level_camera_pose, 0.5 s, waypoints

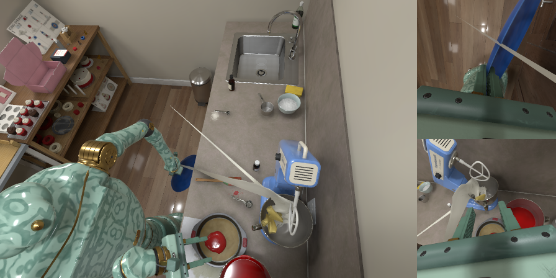R -96 722 7, 80 57 19, 23 0 -97, 46. L -388 1347 475, -21 97 11, 92 24 -31, 4. Base. Camera 2130, -10 88 46, 99 12 0
R476680252580557519523500403046 L403837369479597511592524469004 B500500500

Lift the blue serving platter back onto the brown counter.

L396826369496600505598503521000
